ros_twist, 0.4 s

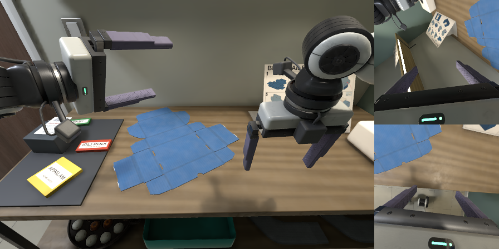R 423 -202 179, 14 -10 -99, 0 -99 10, 128. L 525 80 355, 69 -72 -12, 24 38 -89, 128. Base. Head 1 36. Camera 157 2 482, 80 2 -59, 2 -100 0

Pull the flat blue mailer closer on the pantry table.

right_twist: {linear: {x: 0.000, y: 0.000, z: 0.000}, angular: {x: 0.00, y: 0.00, z: 0.00}}
right_gripper: {position: 0.128}
left_twist: {linear: {x: 0.078, y: 0.136, z: -0.190}, angular: {x: -0.84, y: 1.57, z: 1.17}}
left_gripper: {position: 0.128}
cmd_vel: {linear: {x: 0.000, y: 0.000}, angular: {z: 0.000}}
head: {pan: 0.00, tilt: 0.00}
